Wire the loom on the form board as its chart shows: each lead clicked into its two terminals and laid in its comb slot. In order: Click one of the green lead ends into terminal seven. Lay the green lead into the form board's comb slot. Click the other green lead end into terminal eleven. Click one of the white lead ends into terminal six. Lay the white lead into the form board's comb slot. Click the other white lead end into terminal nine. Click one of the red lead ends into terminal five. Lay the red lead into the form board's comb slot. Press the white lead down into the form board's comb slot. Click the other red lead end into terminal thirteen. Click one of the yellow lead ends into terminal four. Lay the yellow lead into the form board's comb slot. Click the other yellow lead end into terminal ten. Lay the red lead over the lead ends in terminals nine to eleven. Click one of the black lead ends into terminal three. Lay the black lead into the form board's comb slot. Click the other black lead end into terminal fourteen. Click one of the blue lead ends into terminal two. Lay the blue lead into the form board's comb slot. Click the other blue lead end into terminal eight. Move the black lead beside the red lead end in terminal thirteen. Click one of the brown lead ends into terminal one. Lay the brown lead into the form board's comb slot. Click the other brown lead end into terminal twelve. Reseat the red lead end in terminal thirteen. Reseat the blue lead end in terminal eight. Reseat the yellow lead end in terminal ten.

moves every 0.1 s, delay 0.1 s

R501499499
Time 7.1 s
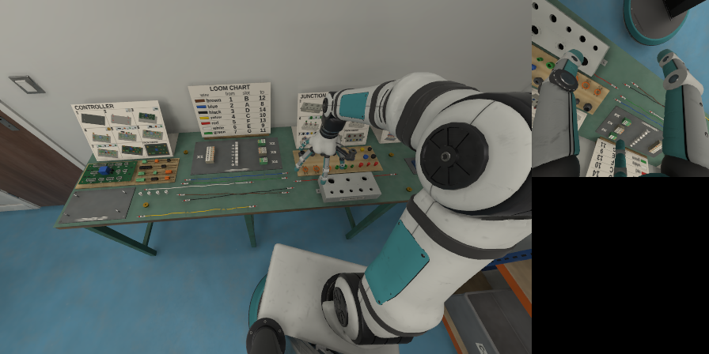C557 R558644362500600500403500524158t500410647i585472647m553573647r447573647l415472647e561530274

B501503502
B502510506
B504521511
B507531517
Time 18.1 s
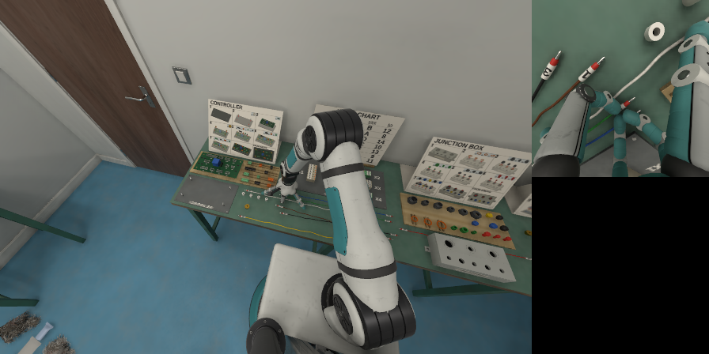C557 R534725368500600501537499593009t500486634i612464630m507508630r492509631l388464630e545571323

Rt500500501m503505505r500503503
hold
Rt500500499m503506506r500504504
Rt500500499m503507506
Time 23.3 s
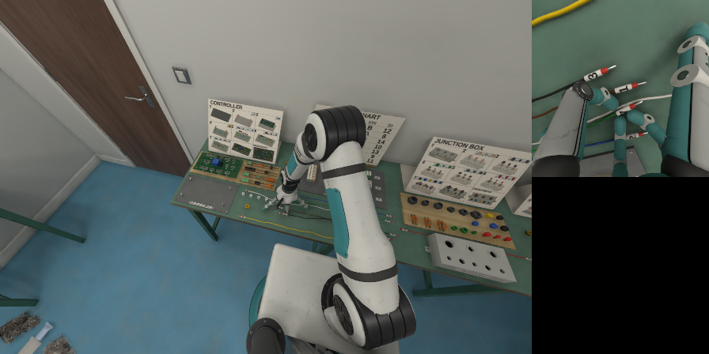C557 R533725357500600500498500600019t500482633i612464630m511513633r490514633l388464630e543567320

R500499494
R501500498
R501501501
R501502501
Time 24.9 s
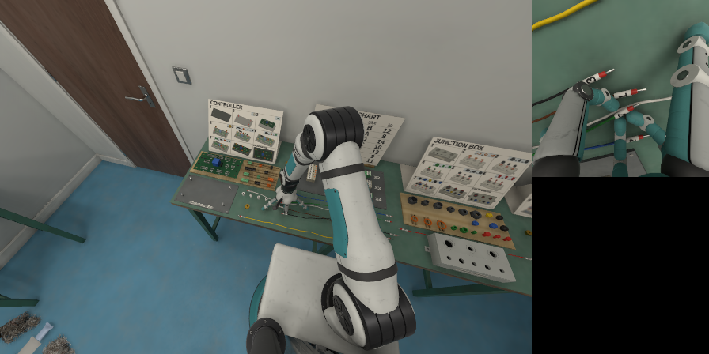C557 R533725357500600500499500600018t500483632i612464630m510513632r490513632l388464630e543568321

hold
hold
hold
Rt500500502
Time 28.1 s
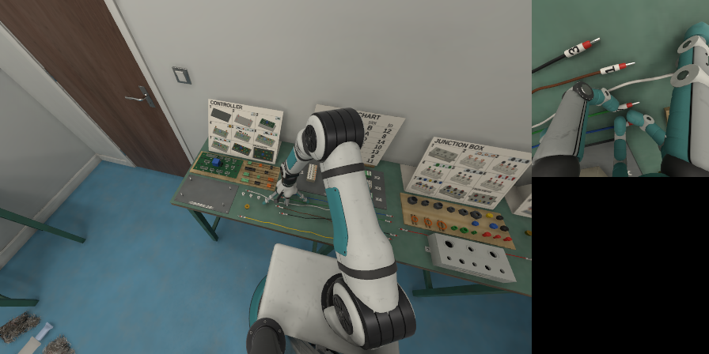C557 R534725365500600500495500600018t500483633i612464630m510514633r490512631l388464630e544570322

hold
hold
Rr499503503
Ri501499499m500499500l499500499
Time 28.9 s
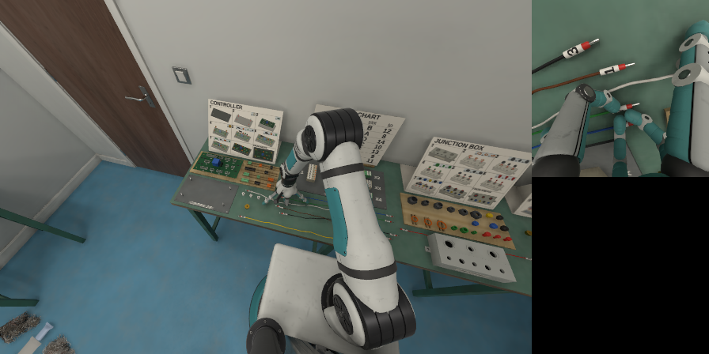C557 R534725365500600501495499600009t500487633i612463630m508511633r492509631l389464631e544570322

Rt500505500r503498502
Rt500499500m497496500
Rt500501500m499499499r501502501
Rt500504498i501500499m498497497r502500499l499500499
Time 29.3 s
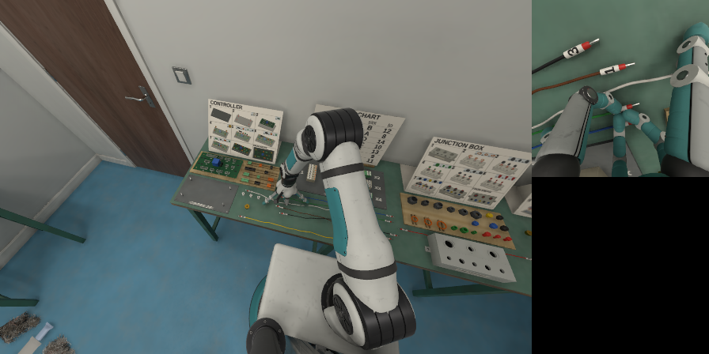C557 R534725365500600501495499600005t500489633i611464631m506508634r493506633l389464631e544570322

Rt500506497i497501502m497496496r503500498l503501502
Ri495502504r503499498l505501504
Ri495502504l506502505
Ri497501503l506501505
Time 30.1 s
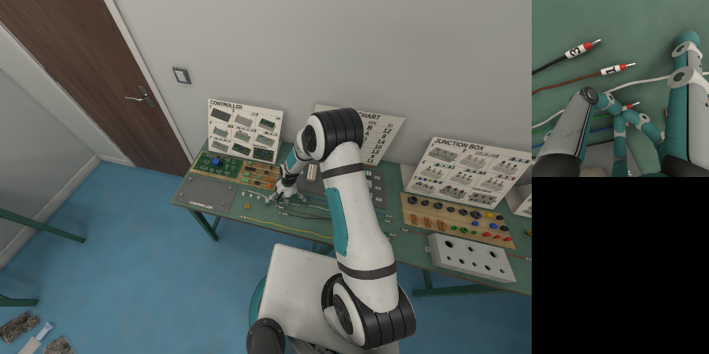C557 R534724365500600500495500600005t500491633i604467637m506509634r493508633l394466635e544570321

R502487499501502501500
R504482500500506500500i498500501l506502504
R506477501500513499500l507502504
R507476502499523499500i498501501l507502504
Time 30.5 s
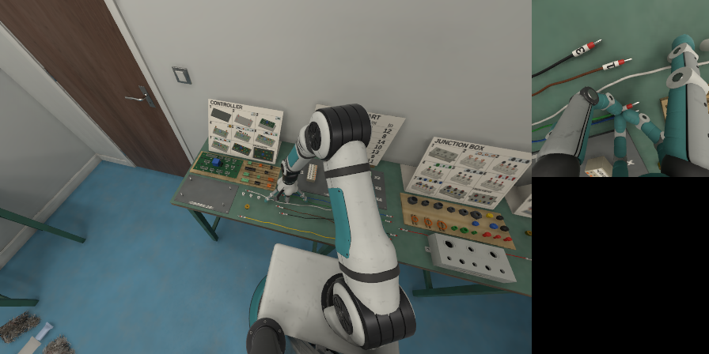C557 R535716366501600500509500600005t500491633i601467639m506509634r493509633l403469641e546564318

R508477503499530499500i497501502
R510481505499533499500i496501502l503501502
R513486506499534499500
R516491507498534499500i497501502
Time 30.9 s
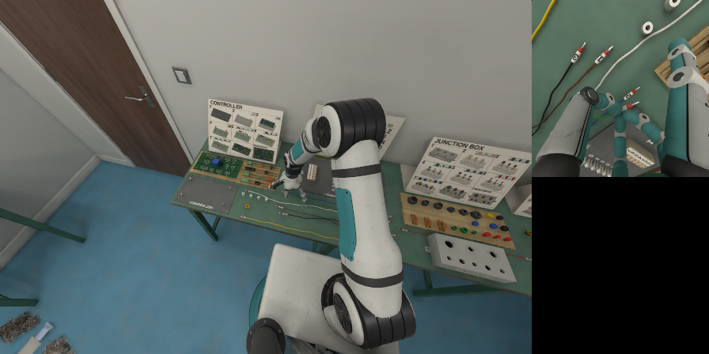C557 R540709368501600498556501583005t500491633i597468641m506509634r493509633l407470643e549560316

R518495509498534499500i496501502
R521499510498533499500
R523501510499533499500
R523503510499533500500
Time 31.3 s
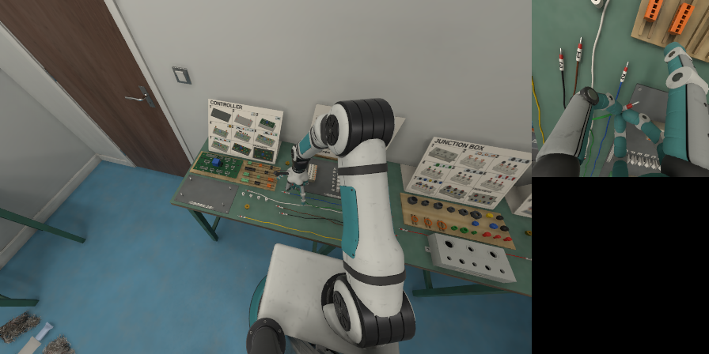C557 R549709373501600495589502546005t500491633i593469643m506509634r493509633l407470643e554562318

R522505510498533500500
R522507510498533500500
R521509510499533500500
R520511509499533501500
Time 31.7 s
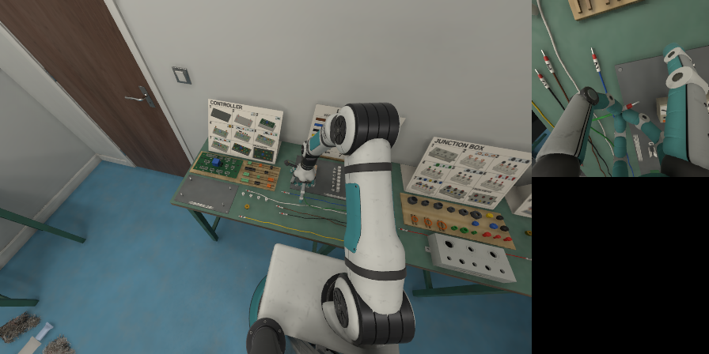C557 R556712377497600492600503504005t500491633i593469643m506509634r493509633l407470643e560567321

R518513508499532501500
R515515506499527500500
R511516504500519500500
R506510502500510500500
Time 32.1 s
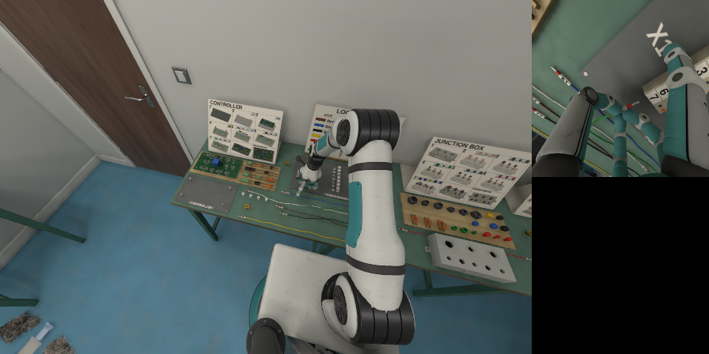C557 R563719381493599492593504463005t500491633i593469643m506509634r493509633l407470643e565573325

hold
hold
hold
hold
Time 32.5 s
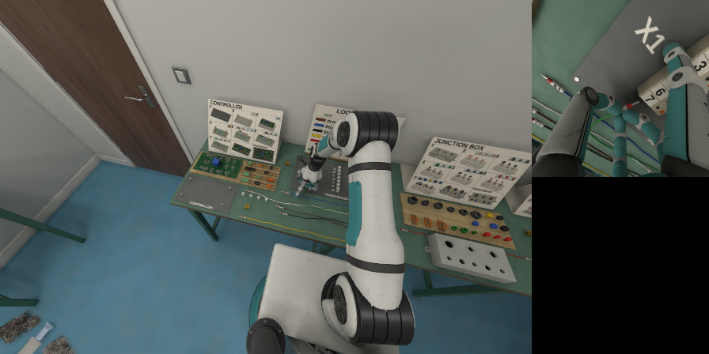C557 R563719381493599492592503462005t500491633i593469643m506509634r493509633l407470643e565574326

R502499503t500505497i501500500r503496497l499500499
R503498507t500507494m495493494r504494495
R503499506t500508493i499501501m494492493r505493494l501500500
R502499504i497501501l503501501
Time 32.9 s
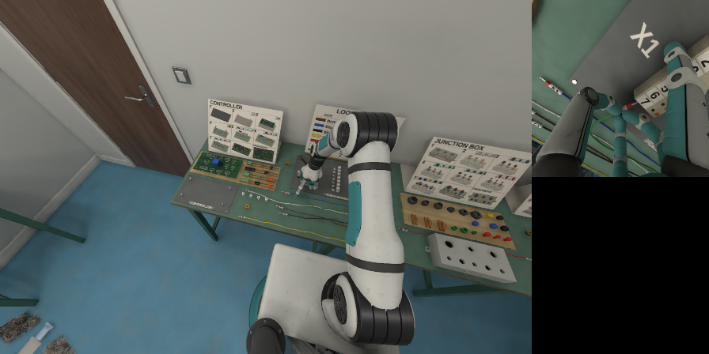C557 R563719383493599492592503462004t500491633i594469643m506509634r493509633l407470643e565575326

R502498504t500508494l503501502
R502497504499499498500i497501501
R500495505497499492500
R498494506494499485500i498501501l502500501
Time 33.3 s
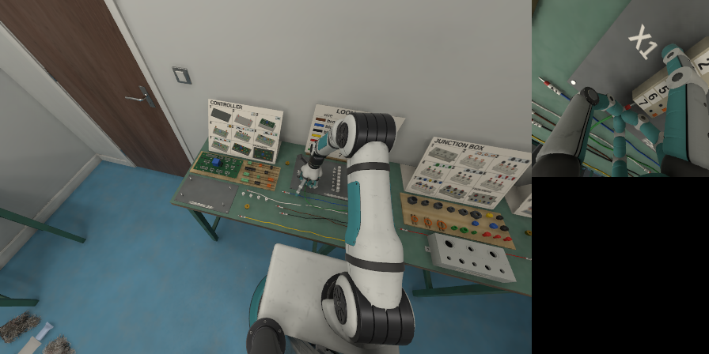C557 R563719384498599490593498463003t500492632i591470644m504509634r492508633l410471645e564576327

R497494507493499481500
R497495508494499480500
R496497509495499479500
R496498509495499480500
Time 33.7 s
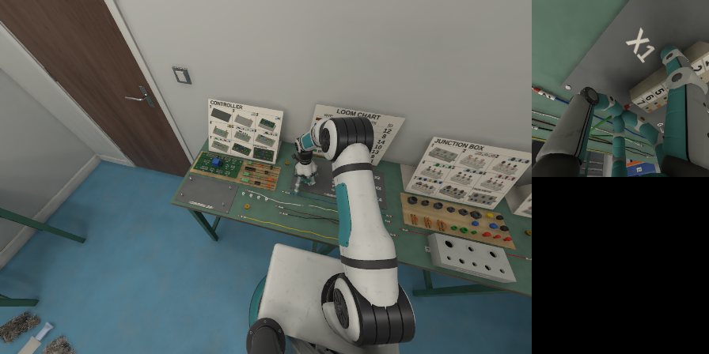C557 R563717386526595481588469465004t500491633i590471645m502511635r492507632l411471645e554582329

R498497507498499487500
R500497505501499495500
R502496503502499498500
R502495503502499499500
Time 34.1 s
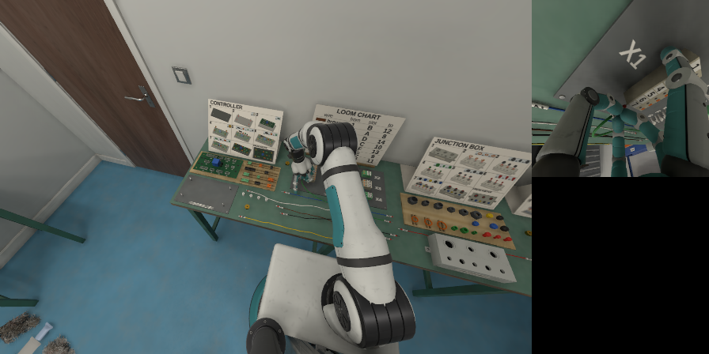C557 R562716388537591481584458466002t500491633i590471645m504506632r491507632l411471645e550586329

R502495504502499499500
R502496505503499499500
R502497504
R502498503
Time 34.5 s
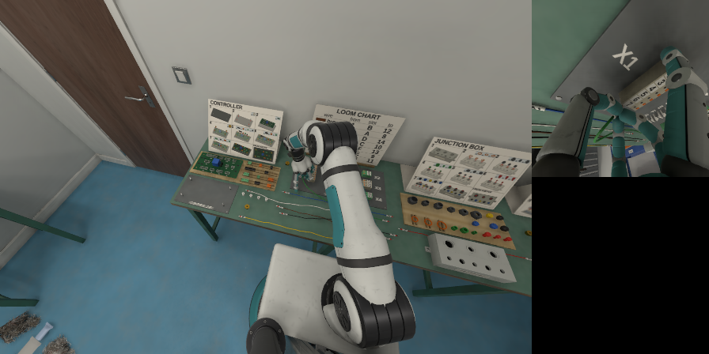C557 R563715391539591484584458466001t500492633i590471645m504504630r491508633l411471645e550585329

R501497499
R499496494
R499490494
R500485496500499501500
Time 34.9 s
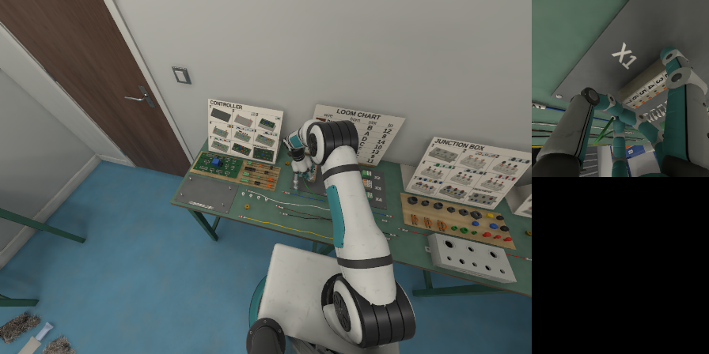C557 R563713390539591484584458466001t500492632i590471645m503504630r492509634l411471645e550583328

R502484498498492509500
R505487499496486518500
R509491500494482522500
R512495502493480523500
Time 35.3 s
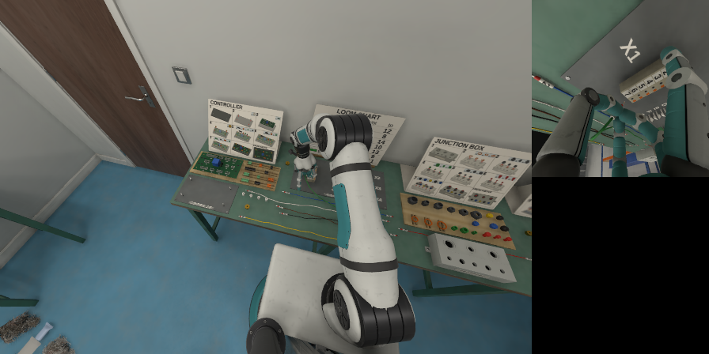C557 R564707390518597484597480488001t500492632i590471645m503504630r492509634l411471645e556576326

R514499503490480523500
R514501504488481522500
R513503504488482519500
R512503503489484515500
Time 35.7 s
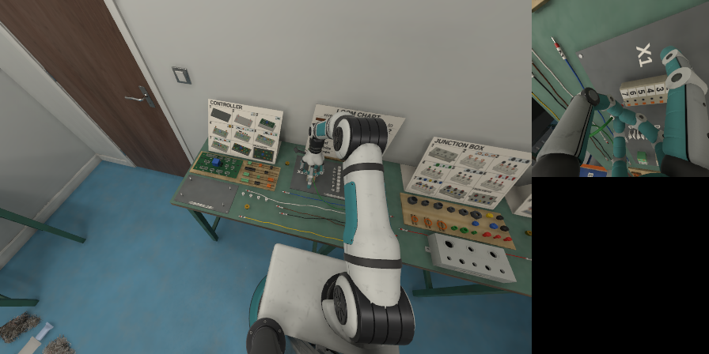C557 R569708392496595469598510517001t500492632i589471645m503504630r492509634l411471645e566584330

R507502500493491509500
R502500499498497504500
hold
hold
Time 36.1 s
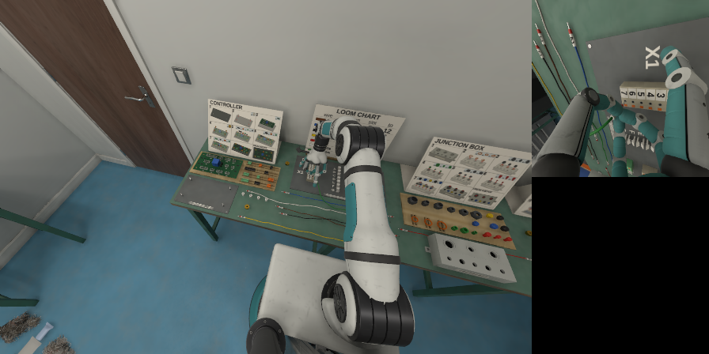C557 R570709392492593465596516522001t500492632i589471645m503504630r492509634l411471645e569589331

R503502498
R505505497
R505505496
R503503496
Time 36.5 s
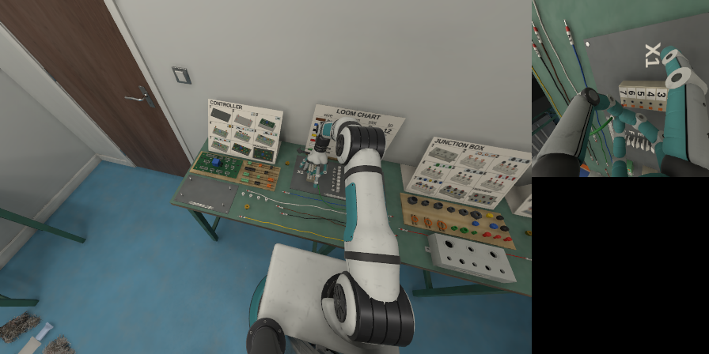C557 R571711391492593465596516521001t500492632i589471645m503504630r491509634l411471645e569590331

R502502496
R502502497
R502502498
R500502499
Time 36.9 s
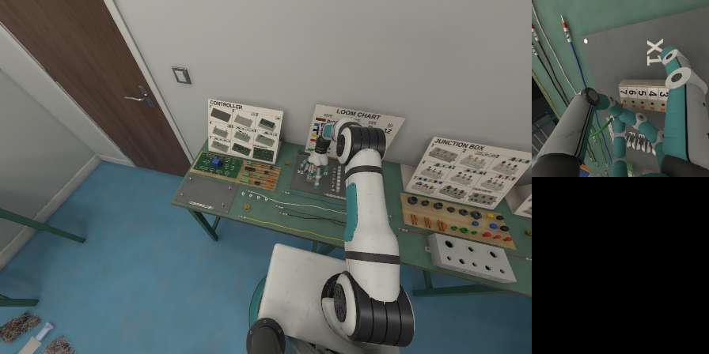C557 R572712390492593465596516521001t500493632i589471645m503504630r492509634l411471645e570591332

R500502500
R499503500
R500502500
hold
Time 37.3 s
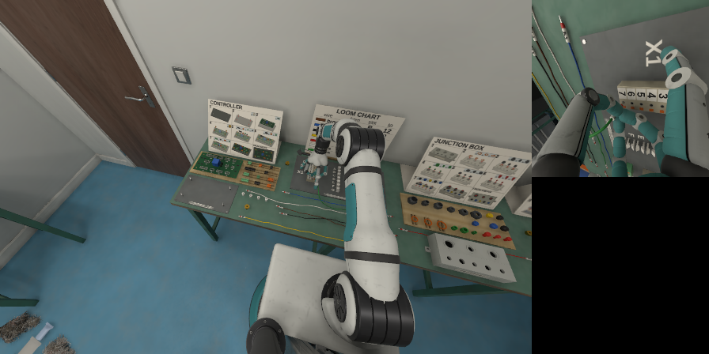C557 R571712391492593465596516521001t500493632i589471645m503504630r491509634l411471645e569592332

hold
hold
Rt500511490i501500500m495493493r510489489l498500499
R501501499t500515487m493490490r512486486
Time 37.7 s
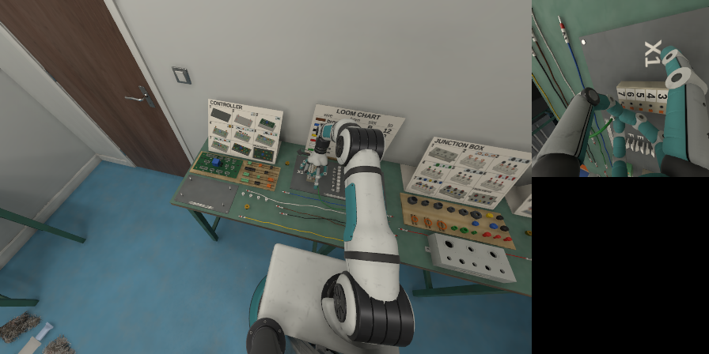C557 R571712391492593465596516521001t500493632i590471645m503504630r491509634l411471645e569592332

R501503499r512486485l499500500
R500504498t500515487i499500500r513486485l501500500
R500505497t500512489r511489488l502501501
R500504497
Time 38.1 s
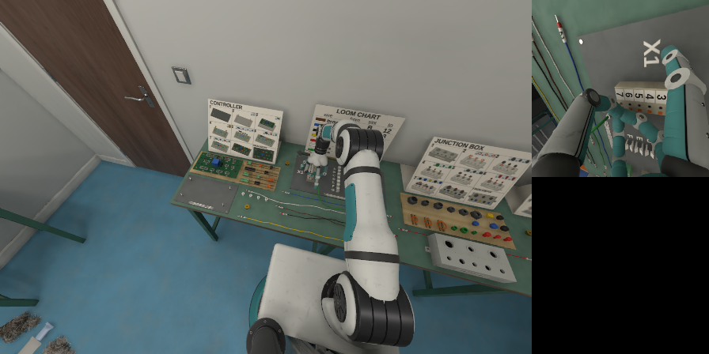C557 R571714391492593465596516521000t500495630i589471645m504504630r493505631l411471645e569593332

R499504497t500513488m492490489r511489488
R499504497
R499504497
R499504497
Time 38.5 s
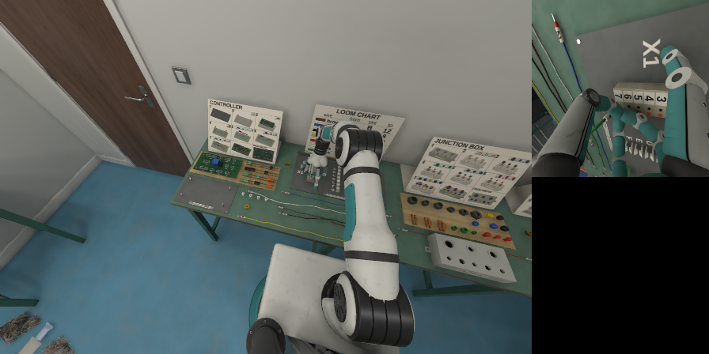C557 R571715391492594466596516521000t500495630i589470645m504504630r493505631l411471645e570594332

hold
R498503496
R498503496
R498503495
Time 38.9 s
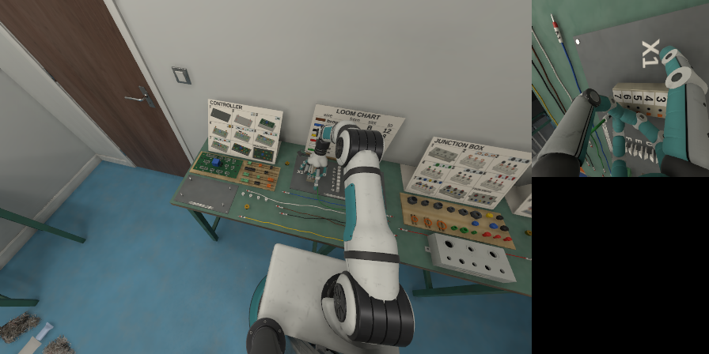C557 R571715391492594466596516521000t500495630i589470645m504504630r493505631l411471645e570593332

R499503496
hold
hold
hold
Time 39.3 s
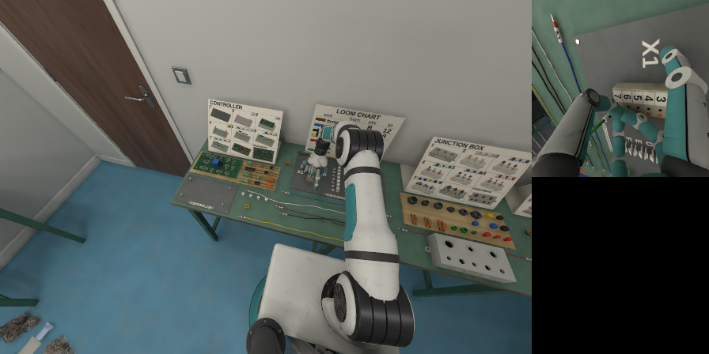C557 R572715392492594466596516521000t500495630i589470645m504504630r493505631l411471645e570593332

hold
hold
R498505496
R498506496
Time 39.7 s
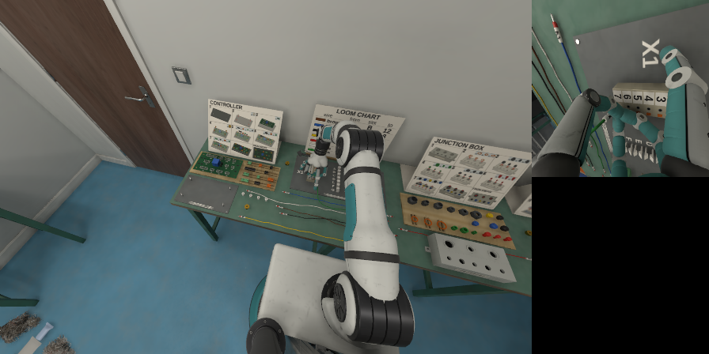C557 R572715392491594467596516521000t500495630i588470645m504504630r493505631l411471645e570593333

R498506496
hold
Ri501501500
hold
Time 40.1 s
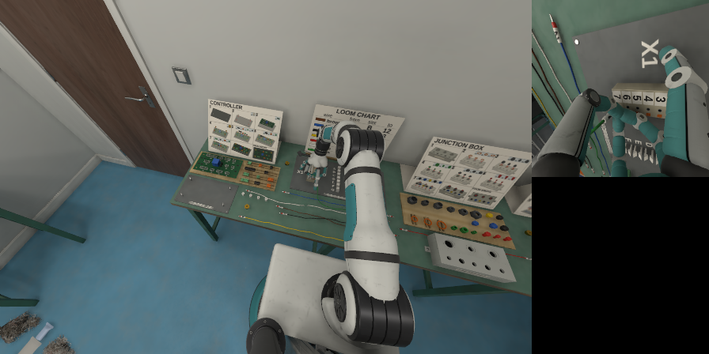C557 R572716392491594468596517521000t500495630i588470645m504504630r493505631l411471645e570593333

hold
R498501496
R498498497
R498497497
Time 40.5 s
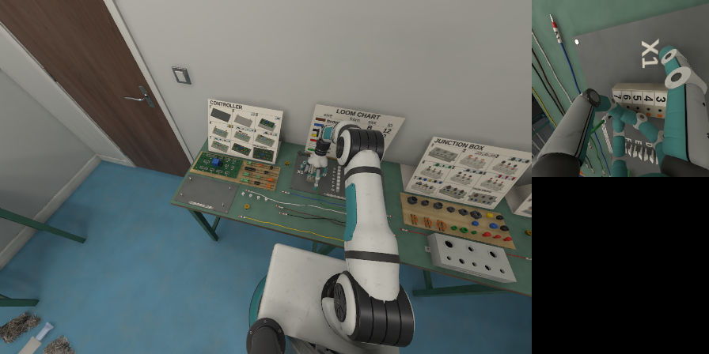C557 R572715391491594467596517521000t500495630i588470645m504504630r493506632l411471645e570593332

hold
hold
R499499497
Rm491490490
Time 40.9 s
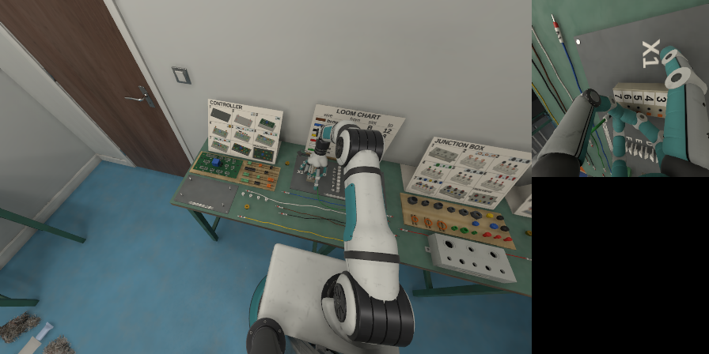C557 R571715391492594466596516521000t500495630i589471645m504504630r493506632l411471645e570593332

Rt500507492i506498497m495494493r507493492l494498497
Rt500496499i510497494m501502499r502502498l485495492
Rt500489502i518495489m505509502r497507501l478493485
Rt500489503i515496490m505509503r497508501
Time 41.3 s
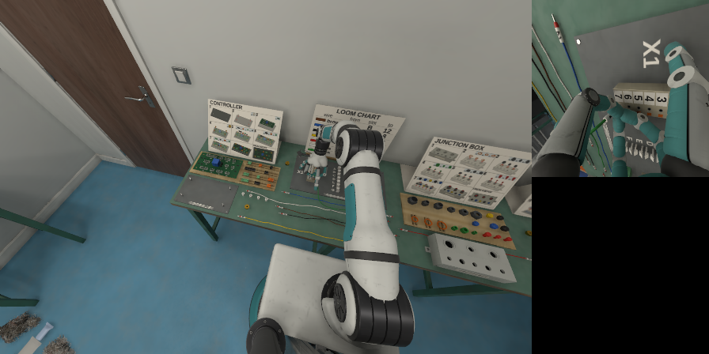C557 R571715391492593465596516521008t500488631i603467637m507509631r492510632l394466635e570593332

Rt500491503i511497492l491497492
Ri508497494l496499496
Rt500499500l496499496
hold
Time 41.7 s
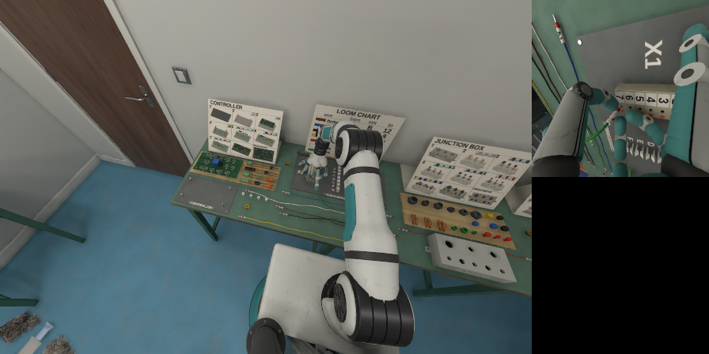C557 R571715391492593465596516521018t500482633i613463629m510513633r490514632l391465633e570593332

R501495499
R501490499
R501484499
R500483499
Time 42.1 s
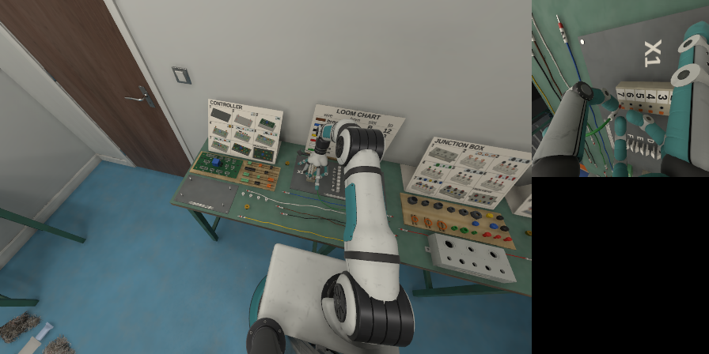C557 R571711391492593465596516521018t500483633i612464630m510514633r490514632l390465632e570591332

R500488499
hold
hold
hold
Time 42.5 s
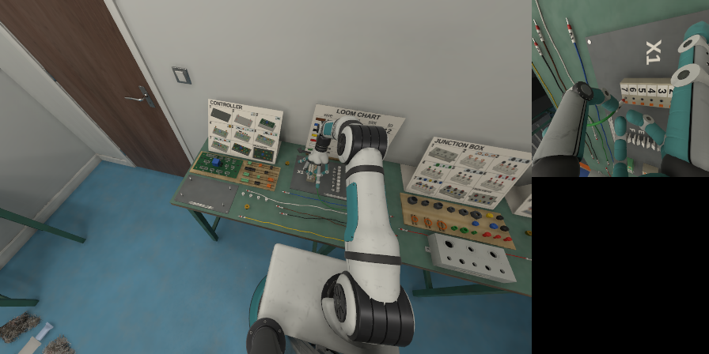C557 R571709391492593465596516521018t500483633i612464630m510514633r490514632l390465632e569589331

hold
hold
R501499498
hold
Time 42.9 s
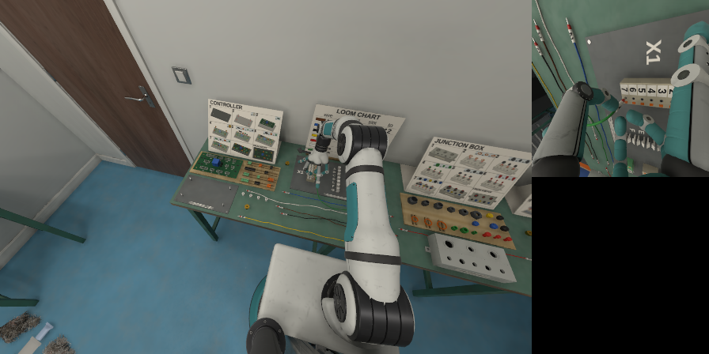C557 R571709391492593465596516521018t500483633i612464630m510514633r490514632l390465632e569589331

hold
hold
R500500498
R500501497
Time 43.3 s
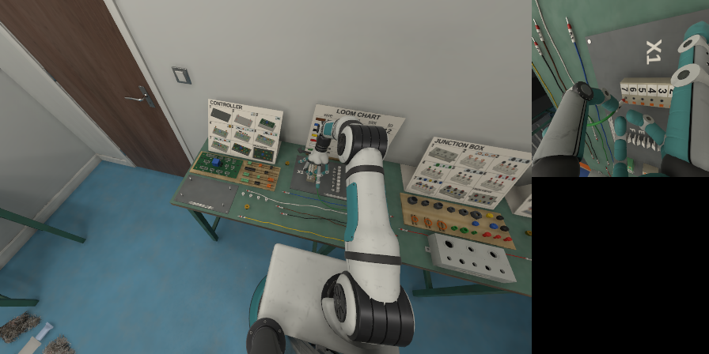C557 R571709391492593465596516521018t500483633i612464630m510514633r490514632l390465632e569589331

hold
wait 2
Rt500504500m498497500r502497500l497499497
Rt500505500m497496500r503496500
Rt500505500m497496500
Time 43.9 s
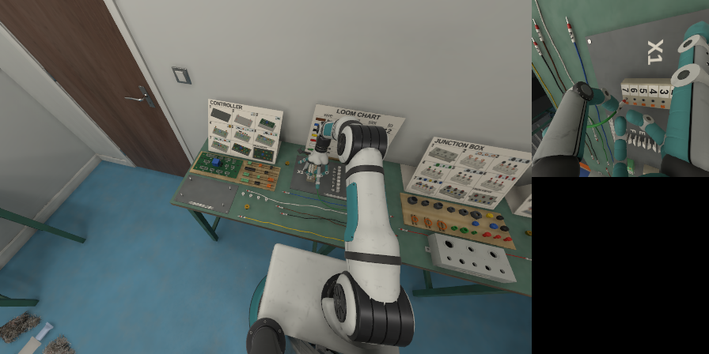C557 R571709390492593465596516521015t500485633i612464630m509512633r491513633l390465632e569589331

Rt500505500m497496500r503496500
Rt500505500m497496500r503496500
Rt500505500m496496500r503496500
Rt500505500m495495501r504495500
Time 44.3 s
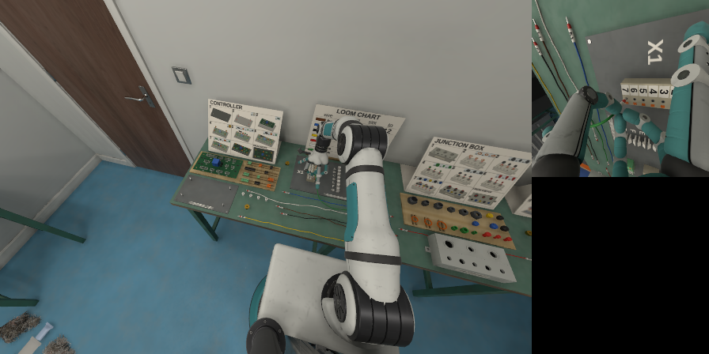C557 R571709390492593465596516521004t500491633i612464630m507508634r493509633l390465632e569589331

Rt500503497m497497497r503497497
Rt500509491i498501502m494493491r507492490l500499500
Rt500514485i495502504m491490485r510488485l503501502
Rt500514486i493502506m491490486r511487485l505502504
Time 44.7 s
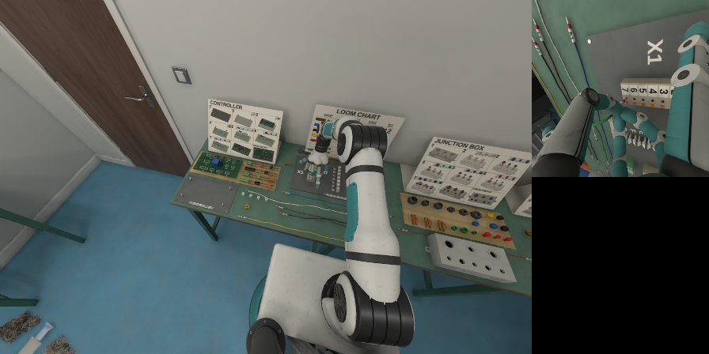C557 R571709390492593465596516521000t500494631i611464631m505504632r494506632l391464633e569589331

Rt500511491i493502506m492491491r509490491l506502505
Rt500511491i496501503r509491491l506502505
Rt500512490m491491491r509491490l506502504
Rt500512489m491490490r509490489l503501502
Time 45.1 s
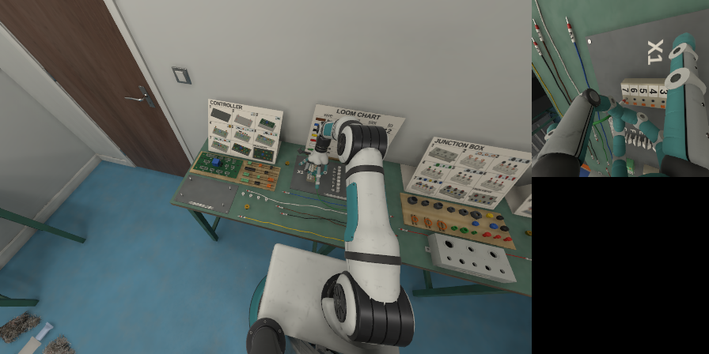C557 R571709390492593465596516521000t500495631i602467638m505504631r494505632l397467638e569589331

Rt500513489i498501501m491490489r510490489l501500501
Rt500513488r510489488l504501502
R500500498i497501502m490489488l504501502
R500502498t500513487i495502503
